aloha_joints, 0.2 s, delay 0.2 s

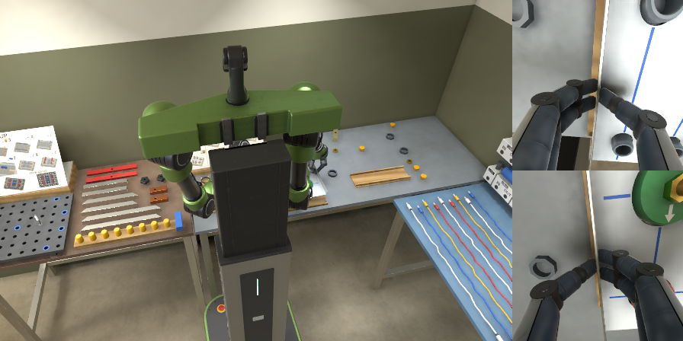R joints 25 0 104 -35 -87 -118, 427 -450 88, 0 1 -100, 1 100 1, 0, tips 0 -7 145, 12 7 146, -12 7 146. L joints -39 10 92 31 -77 128, 428 -132 87, -1 1 -100, -1 -100 -1, 0, tips 0 7 144, 12 -7 146, -12 -6 146. Torso joints 718. Base. Camera -907 151 1423, 72 -15 -68, -23 -97 -2
[-0.684, 0.183, 1.597, 0.540, -1.347, 2.239, 0.00, 0.000, 0.007, 0.144, 0.012, -0.007, 0.146, -0.012, -0.006, 0.146, 0.432, 0.003, 1.821, -0.617, -1.512, -2.060, 0.00, 0.000, -0.007, 0.145, 0.012, 0.007, 0.146, -0.012, 0.007, 0.146, 0.718, 0.000, 0.000, 0.000]

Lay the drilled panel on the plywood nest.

[-0.683, 0.179, 1.572, 0.545, -1.321, 2.221, 0.00, 0.000, -0.020, 0.127, 0.012, 0.018, 0.131, -0.012, 0.018, 0.131, 0.433, -0.002, 1.794, -0.619, -1.483, -2.042, 0.00, 0.000, 0.023, 0.126, 0.012, -0.020, 0.130, -0.012, -0.018, 0.132, 0.718, 0.000, 0.000, 0.000]
